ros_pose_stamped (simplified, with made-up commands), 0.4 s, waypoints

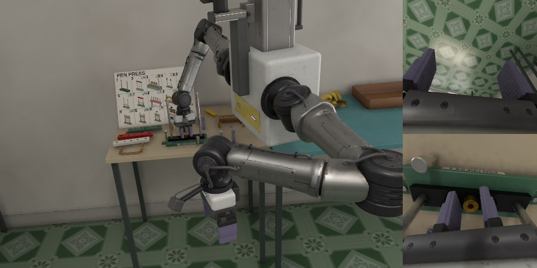R 181 -534 804, 0 14 -99, 100 0 0, 31. L 340 420 1048, 0 0 -100, 0 -100 0, 94. Base. Camera 545 1091 1628, -23 -86 -45, -95 30 -8
right_pose: {position: {x: 0.1805, y: -0.5340, z: 0.8041}, orientation: {x: -0.707, y: -0.704, z: -0.049, w: 0.048}}
right_gripper: {position: 0.0307}
left_pose: {position: {x: 0.3403, y: 0.4198, z: 1.0476}, orientation: {x: 1.000, y: 0.000, z: 0.000, w: 0.000}}
left_gripper: {position: 0.0940}
base: {forward: 0.0000, left: 0.0000, turn_left: 0.000}

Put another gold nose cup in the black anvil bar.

right_pose: {position: {x: 0.1796, y: -0.5376, z: 0.8327}, orientation: {x: -0.707, y: -0.704, z: -0.050, w: 0.048}}
base: {forward: 0.0002, left: -0.0001, turn_left: 0.000}
